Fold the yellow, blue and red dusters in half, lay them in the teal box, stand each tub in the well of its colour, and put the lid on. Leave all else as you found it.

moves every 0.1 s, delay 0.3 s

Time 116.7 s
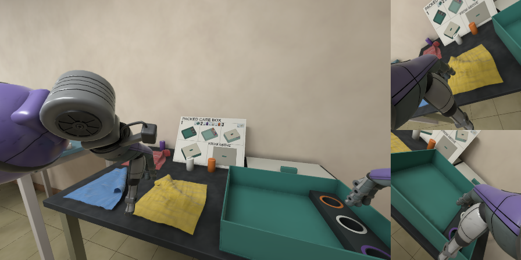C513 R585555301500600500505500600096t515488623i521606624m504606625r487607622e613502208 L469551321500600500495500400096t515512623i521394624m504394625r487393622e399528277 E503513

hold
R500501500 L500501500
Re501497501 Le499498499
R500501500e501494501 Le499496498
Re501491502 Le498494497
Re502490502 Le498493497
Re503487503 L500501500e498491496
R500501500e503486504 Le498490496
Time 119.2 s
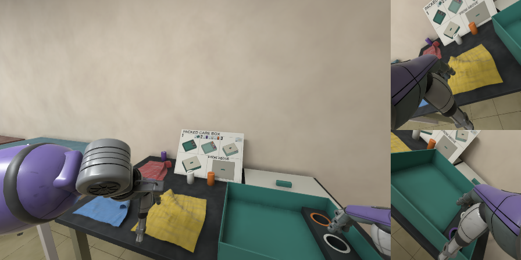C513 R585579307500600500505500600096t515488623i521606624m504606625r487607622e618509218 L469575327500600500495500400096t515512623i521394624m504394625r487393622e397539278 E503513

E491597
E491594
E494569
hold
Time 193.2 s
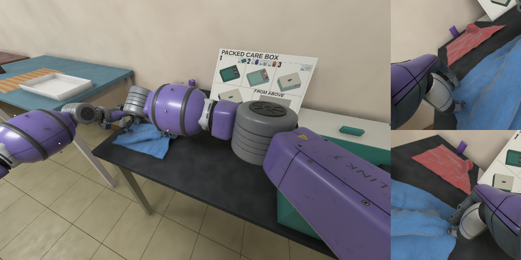C542 R471597354500600500540500592000t516532624i523545624m504546625r488547622e529543296 L429605371512597521461524411031t515476624i521430626m504430625r488430622e394556269 E500542

L511503521t500496500
L511502521
L511503520501500500500
L511502521
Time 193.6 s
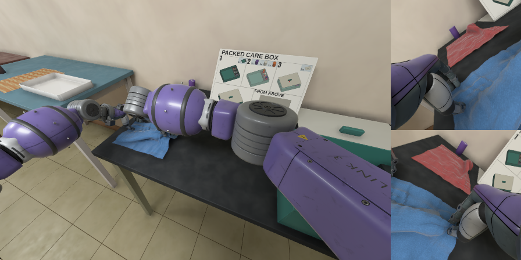C542 R471597354500600500540500592000t516532624i523545624m504546625r488547622e529543296 L431605376512597521461524411033t515478625i521430626m504430625r488430622e399557274 E500542

L511503521t501496499
L511503522t501495499
L510500520
L507487513
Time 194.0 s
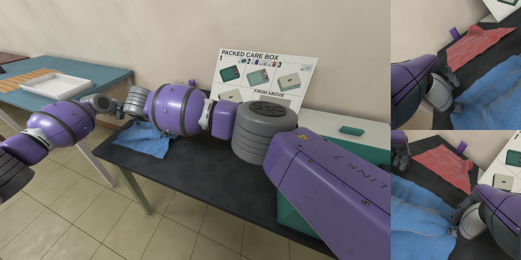C542 R471597354500600500540500592000t516532624i523545624m504546625r488547622e529543296 L435605385513597521461524411034t514479625i521430626m504430625r488430622e408557282 E500542

L502475504t501498500
L492475486496500502500t500501500
L485486469490500505500t500501500e466487484
L482495463488499506500e466488481
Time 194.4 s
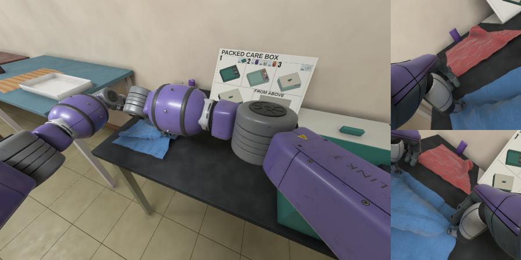C542 R471597354500600500540500592000t516532624i523545624m504546625r488547622e528543296 L440604392513597521461524411030t515475624i521430626m504430625r488430622e418555288 E500542

L483501464489500505500e472490483
L486503471491500504500e480494486
L490502478492500503500
L495501488
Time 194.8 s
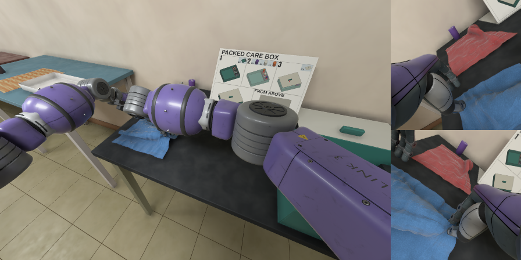C542 R471597354500600500540500592000t516532624i523545624m504546625r488547622e529543296 L435597382507599511460512409030t515475624i521430626m504430625r488430622e406550283 E500542

L498500496
hold
hold
L498505494500500502500
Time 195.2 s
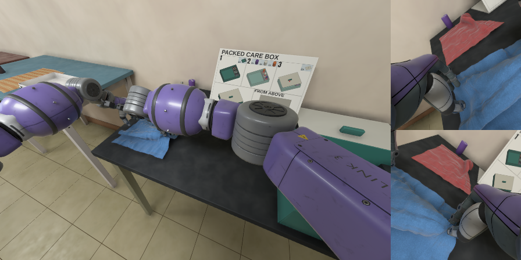C542 R471597354500600500540500592000t516532624i523545624m504546625r488547622e529543296 L430597372502600500460501408030t515476624i521430626m504430625r488430622e400548278 E500542

L497510489500500503500
L496515488
L498516491500500501500
L498517495
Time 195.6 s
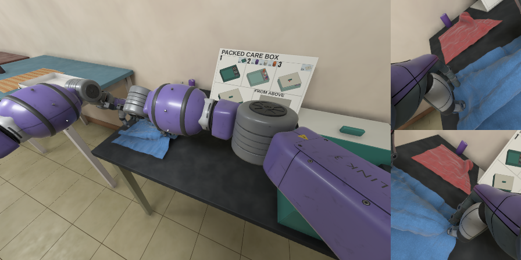C542 R471597354500600500540500592000t516532624i523545624m504546625r488547622e529543296 L429599370500600500460500408030t515476624i521430626m504430625r488430622e399548278 E500542

L500516498500500501500
L500509500
hold
hold
